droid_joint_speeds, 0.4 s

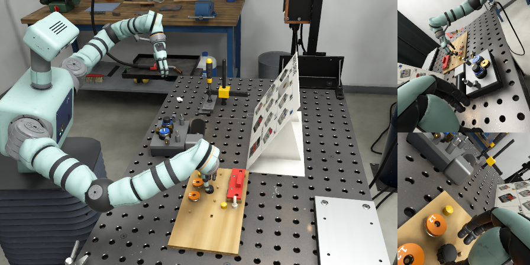R joints 72 51 -23 63 126 -110 -20, 638 -266 49, 0 0 -100, 26 97 0, 37, tips 13 14 104, 18 64 105, 3 64 105. L joints 80 92 -38 110 149 -88 0, 468 248 193, 0 0 -100, -36 93 0, 35, tips 13 -16 104, 18 -63 105, 3 -63 105. Torso joints 150. Camera 640 -1134 814, -2 83 -55, 100 -1 -5

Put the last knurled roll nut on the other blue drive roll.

[-0.08, -0.04, 0.02, -0.02, -0.07, 0.07, -0.10, 0.54, 0.000, 0.000, 0.000, 0.000, 0.000, 0.000, 0.000, 0.000, 0.000, 0.00, 0.00, 0.00, 0.00, 0.00, 0.00, 0.00, 0.57, 0.000, 0.000, 0.000, 0.000, 0.000, 0.000, 0.000, 0.000, 0.000, 0.000]
